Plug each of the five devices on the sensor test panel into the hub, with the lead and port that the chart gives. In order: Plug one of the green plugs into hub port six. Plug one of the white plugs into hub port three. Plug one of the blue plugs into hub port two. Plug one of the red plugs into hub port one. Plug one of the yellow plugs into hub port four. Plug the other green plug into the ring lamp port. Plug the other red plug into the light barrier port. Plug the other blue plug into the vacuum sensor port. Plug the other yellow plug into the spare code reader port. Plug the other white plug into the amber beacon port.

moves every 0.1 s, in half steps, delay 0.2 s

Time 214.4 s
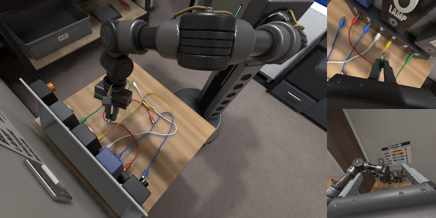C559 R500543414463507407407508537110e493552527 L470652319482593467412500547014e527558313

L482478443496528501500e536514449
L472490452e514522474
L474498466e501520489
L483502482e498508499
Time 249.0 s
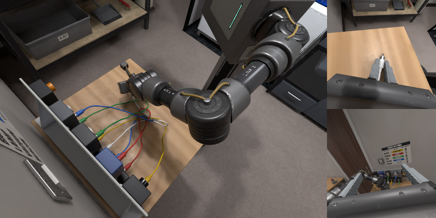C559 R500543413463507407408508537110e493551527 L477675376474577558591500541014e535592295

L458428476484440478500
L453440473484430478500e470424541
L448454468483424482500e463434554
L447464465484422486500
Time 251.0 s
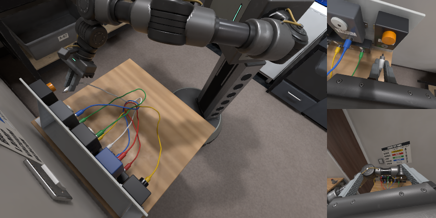C559 R500543413463507407408508537110e493551527 L429646341458577453425500566014e509574349

hold
hold
hold
hold
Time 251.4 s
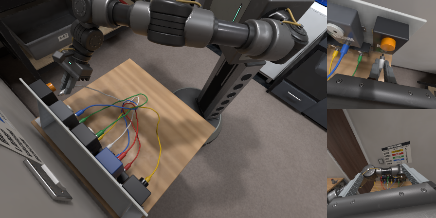C559 R500543414463507407408508537110e493552527 L427646340457577453426500567014e509574349

hold
L495500497
L492500494
L489500490
L488500487
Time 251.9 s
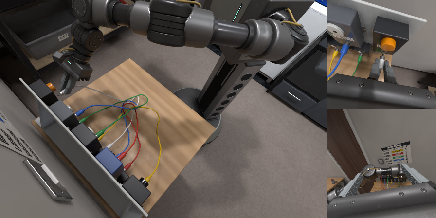C559 R500543414463507407408508537110e493552527 L427646340457577453426500567014e509575350

L486500485
L486500485
L486500485
L486500485
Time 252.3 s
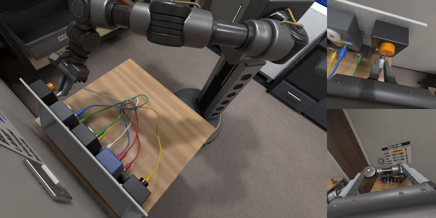C559 R501543414463507407408508537110e493552527 L425646338458578453425500567014e509576351

L486500485
L488502487
L495500497
L501500504
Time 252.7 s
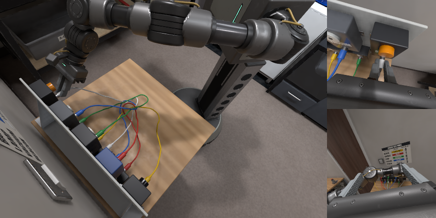C559 R501543414463507407408508537110e493551527 L424646337458578453425500567014e508577352

L503500503
L503500503
hold
hold
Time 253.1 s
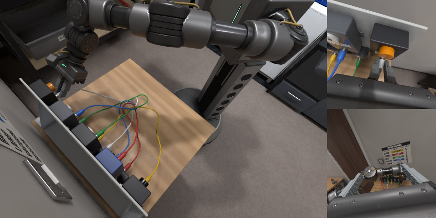C559 R500543413463507407408508537110e493552527 L424646337457577453426500567014e509576350

hold
L503500503500500500520
hold
hold
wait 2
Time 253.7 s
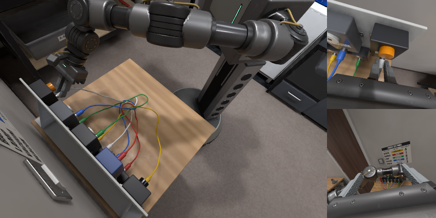C559 R500543413463507407408508537110e493552527 L424646337457577453426499567023e509576350

hold
L502498499
L511482510
L523464523
